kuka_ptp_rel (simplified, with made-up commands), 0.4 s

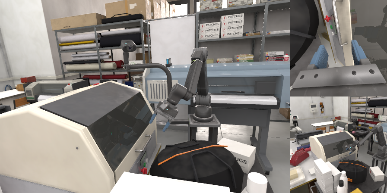R joints 20 18 110 -44 39 17, 410 -268 127, 17 -52 -84, -14 -85 51, 60. Camera 1161 -192 461, -95 -16 -25, -15 99 -6

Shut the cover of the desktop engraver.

PTP_REL {A1 -1.03, A2 -1.87, A3 -0.07, A4 1.65, A5 2.03, A6 -1.27}
GRIP(94.0)
